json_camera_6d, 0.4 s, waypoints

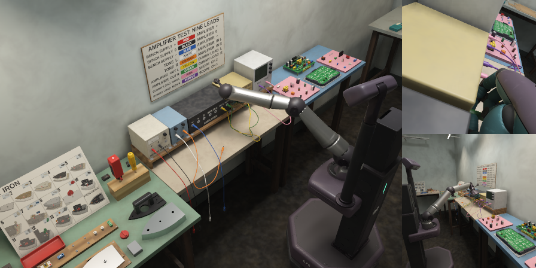R 195 -179 2046, -4 51 86, 78 -52 35, 0, tips 13 39 104, 18 56 109, 7 45 63, -10 43 56, -22 42 51. Base. Camera 2113, -6 -76 -65
{"arm": {"position": [0.195, -0.179, 2.046], "rotation": [-0.630, -0.680, 0.375, 0.775, -0.524, 0.352], "gripper": 0.000, "thumb": [0.013, 0.039, 0.104], "index": [0.018, 0.056, 0.109], "middle": [0.007, 0.045, 0.063], "ring": [-0.010, 0.043, 0.056], "little": [-0.022, 0.042, 0.051]}, "base": [0.000, 0.000, 0.000]}

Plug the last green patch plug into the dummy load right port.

{"arm": {"position": [0.194, -0.181, 2.049], "rotation": [-0.636, -0.675, 0.374, 0.770, -0.529, 0.357], "gripper": 0.000, "thumb": [0.020, 0.056, 0.093], "index": [0.023, 0.036, 0.094], "middle": [0.007, 0.045, 0.063], "ring": [-0.010, 0.043, 0.055], "little": [-0.021, 0.041, 0.051]}, "base": [0.000, 0.000, 0.000]}
